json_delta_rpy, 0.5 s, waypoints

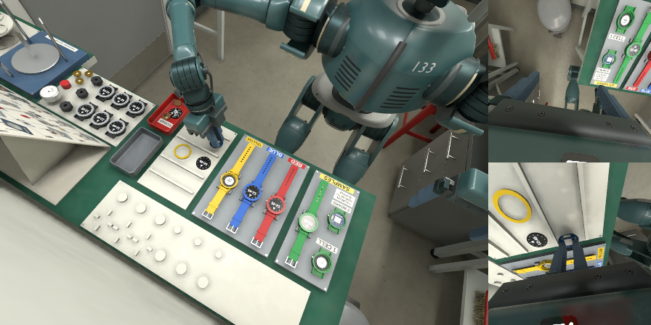R 364 -279 32, -2 33 -94, -100 -4 0, 13. L 343 232 179, 0 0 -100, 0 -100 0, 110. Base. Camera 676 -68 622, -44 -17 -88, -51 85 9

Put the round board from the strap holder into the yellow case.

{"right": {"position": {"x": 49.9, "y": 60.3, "z": 25.1}, "rotation": {"roll": 0.0, "pitch": 0.2, "yaw": 0.0}, "grip": 0.09}, "left": {"position": {"x": 0.2, "y": 0.0, "z": -0.1}}}
